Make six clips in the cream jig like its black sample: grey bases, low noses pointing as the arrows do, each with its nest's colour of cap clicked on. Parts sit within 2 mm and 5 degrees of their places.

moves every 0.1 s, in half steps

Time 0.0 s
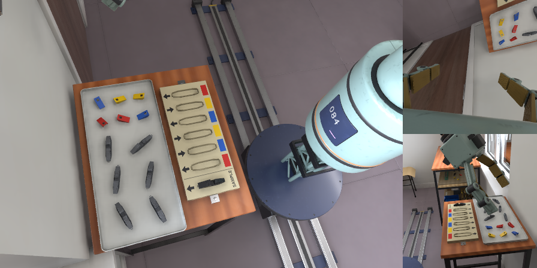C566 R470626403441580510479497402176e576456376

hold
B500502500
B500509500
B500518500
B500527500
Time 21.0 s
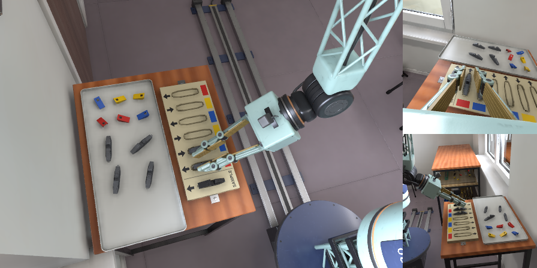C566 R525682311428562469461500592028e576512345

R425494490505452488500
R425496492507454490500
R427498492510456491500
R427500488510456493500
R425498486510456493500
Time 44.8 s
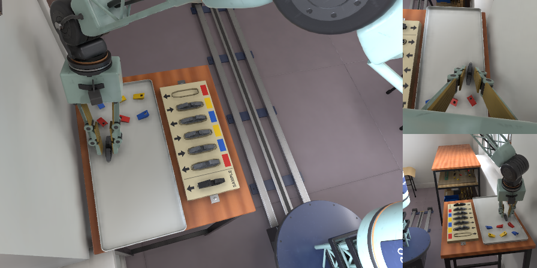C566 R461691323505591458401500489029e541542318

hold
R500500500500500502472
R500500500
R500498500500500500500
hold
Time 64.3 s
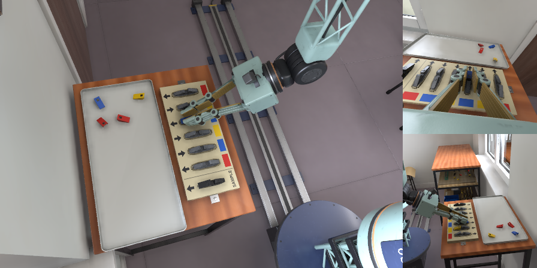C566 R518688346419554478474500597015e587524364

R500514500
R500508500
R500502500
R500496500
R500494500
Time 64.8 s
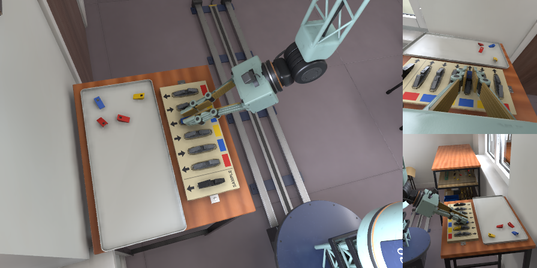C566 R518688346420556478474501597015e587523363

hold
hold
hold
hold
R500504500
R500508500
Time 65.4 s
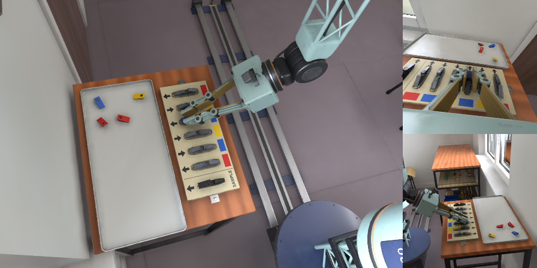C566 R518688346420556478474501597015e587522363

R500508500
R500504500500500500512
hold
hold
hold
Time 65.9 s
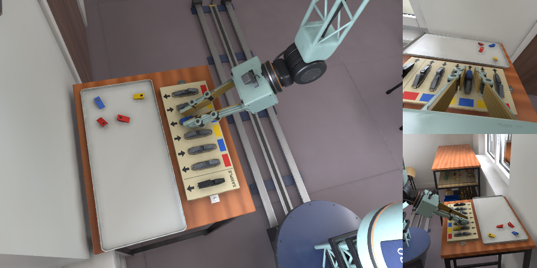C566 R518689346420556478474501597028e586524364

hold
R500500500
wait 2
R500490500
R498478500
R486470499500508498500
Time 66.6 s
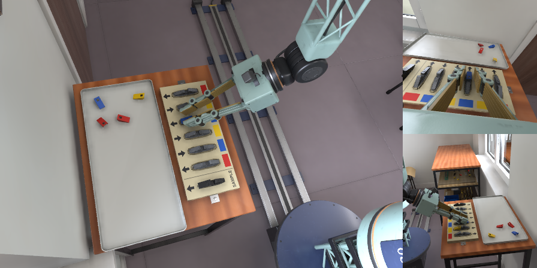C566 R518686346420556478474500597028e587521362

R468472496500518498500
R442480493502528498500
R421490492502538496500
R413498490502544496500
R415498490502546498500
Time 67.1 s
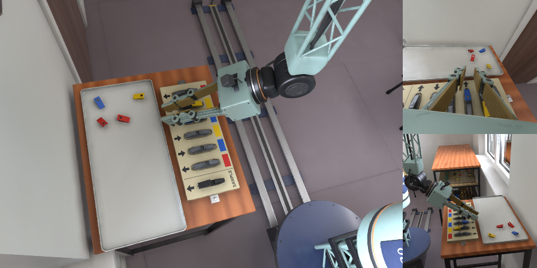C566 R501682345419558499500502600028e573515343

R417498492504546498500
R415500492504546496500
R415498490502546496500
R413500490502546496500
R417500490504544496500
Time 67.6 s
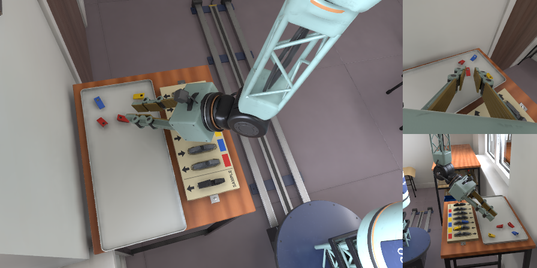C566 R481682343425560527535502594028e554513312

R421504492504542496500
R425506492502540498500
R429508492502538498500
R440512493502534498500
R454516492500526498500
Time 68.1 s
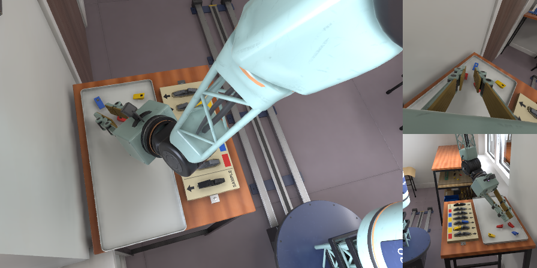C566 R459684341441562552567501575028e542518289

R476516495
R492508498502504500500
R500504502
hold
hold
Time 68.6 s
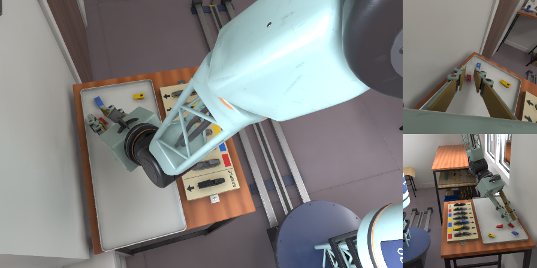C566 R456686341445563555571500570028e540521285

hold
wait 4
R500508500
R500518500
R500526500
R500526500
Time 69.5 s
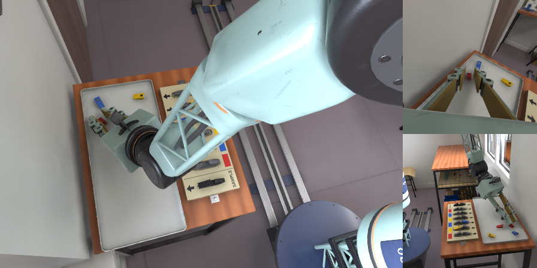C566 R456689341445563555571500570028e538524286

R500516500
R500510500
hold
hold
hold
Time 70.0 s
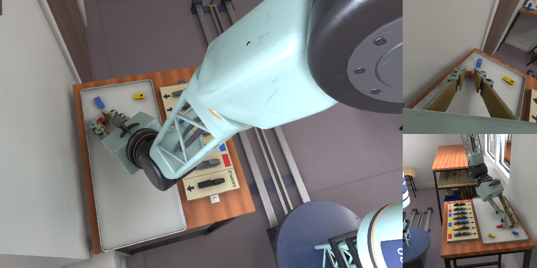C566 R456692341445562555571500570028e537527286

R500500500500500500472
hold
hold
hold
hold
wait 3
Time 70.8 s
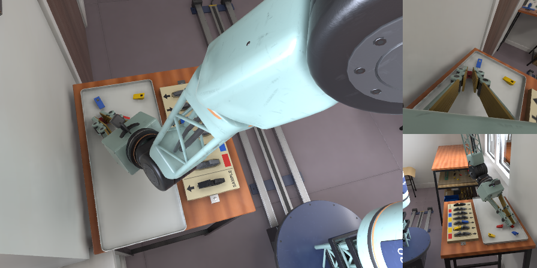C566 R456692341445562555571500570015e537527286

R500484500
R502466500
R514454493500496500500
R529456488500488500500
R555470479500478502500
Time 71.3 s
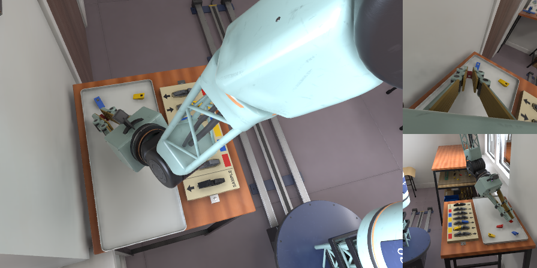C566 R459684339443562554568500573015e541518286

R577486472500468502500
R590496463502460504500
R600500459500456504500
R608502454500454504500
R614504452498450504500
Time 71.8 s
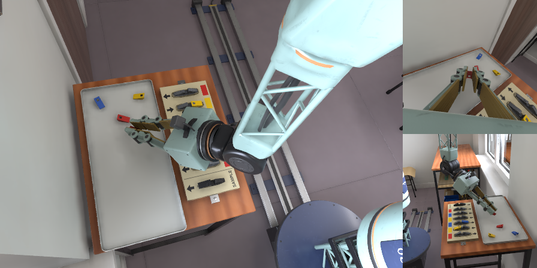C566 R484681330427560533540498592015e549513301

R614504452496448506500
R612502454496446506500
R608502454496446506500
R608506454494448504500
R602510457494450504500
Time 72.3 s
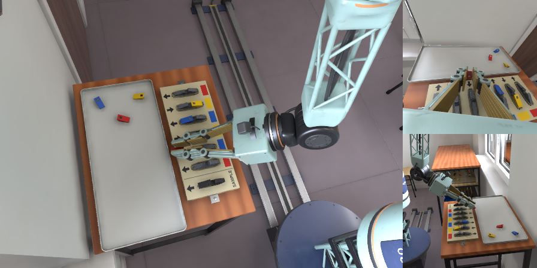C566 R514681317418557499497498600015e562518332

R582512466494458504500
R557512477494468504500
R529512486
R512510495498492500500
hold
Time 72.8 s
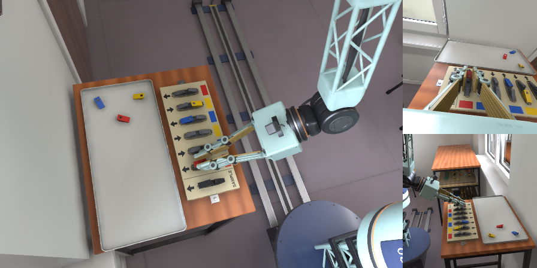C566 R527684311419554479475500597015e572525351

hold
hold
R498504500500500498500
R498508500
R500514500
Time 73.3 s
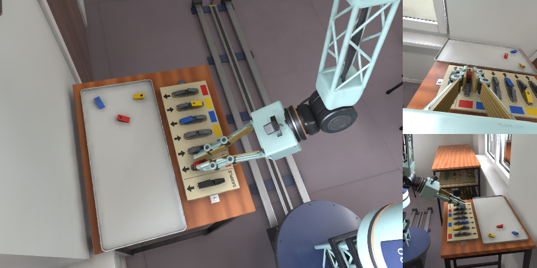C566 R527685311419555478474500597015e572525351

R502514502
R500510500
R500504500
hold
hold
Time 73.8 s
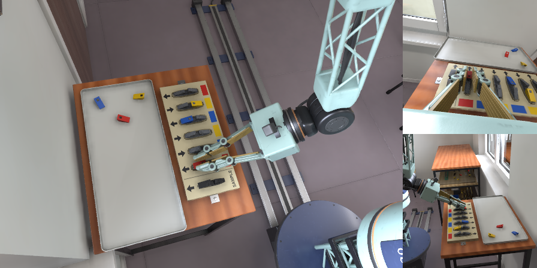C566 R527687312419555479474500597015e571527352

R500508500
R500516500
R500518500
R500522500
R500524500
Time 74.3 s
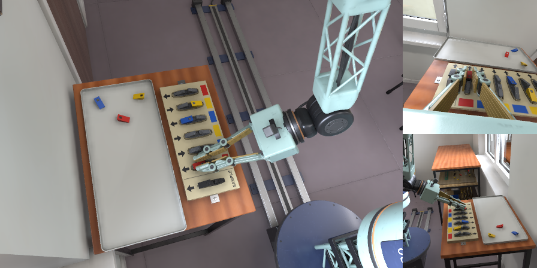C566 R527688311418553478474500597015e571531353

R500520500
R500514500
R500508500
R500500500
R500496500
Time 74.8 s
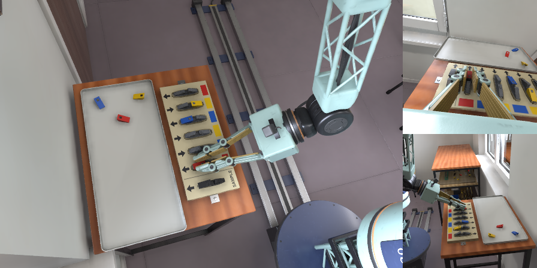C566 R527688311419555478474500597015e571529352

hold
R502496502
hold
hold
R500496500
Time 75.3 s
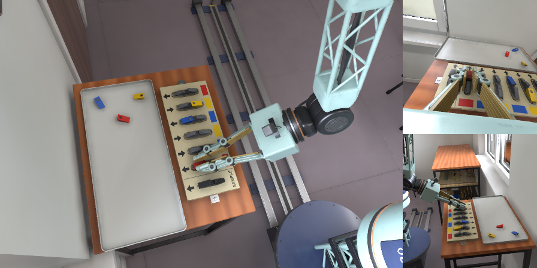C566 R527688311419555478474500597015e571528352

hold
hold
R500500500
hold
hold
R500508500
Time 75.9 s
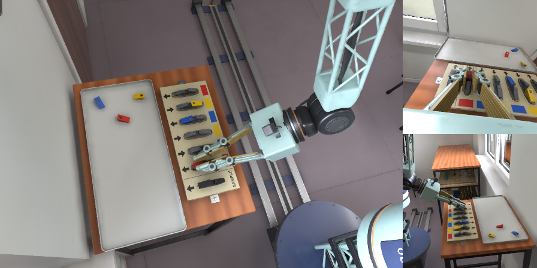C566 R527687311419555479474500597015e571527351

R500514500
R500512500
R502508502500500500512
hold
hold
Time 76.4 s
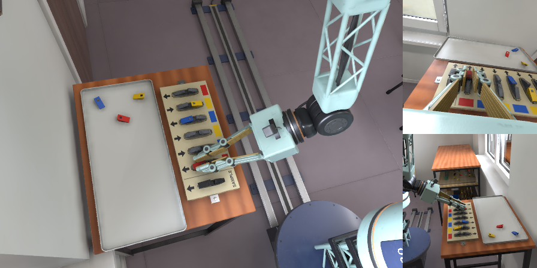C566 R527689312419554478474500597022e571530353

hold
hold
R500504498
hold
hold
R500492498
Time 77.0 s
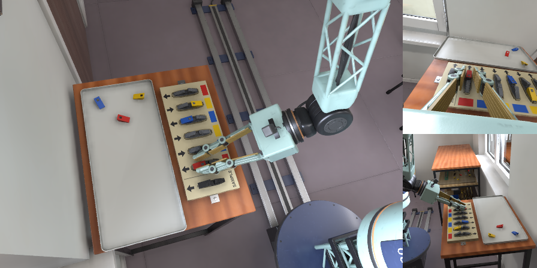C566 R527689312419554478474500597027e571530353

R498480500500502498500
R488470507500506498500
R471468518500514500500
R444478533500526500500
R418488548502540500500
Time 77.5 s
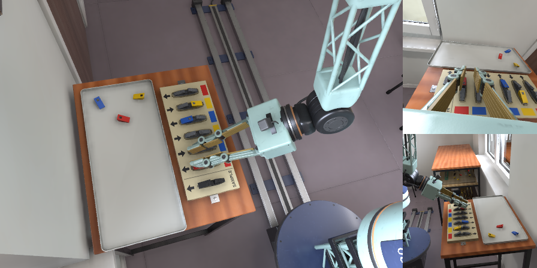C566 R521682316418555486485501599028e569521345

R403496557502548500500
R397498561502552502500
R395500563504554502500
R393500562506556500500
R393498562506556500500
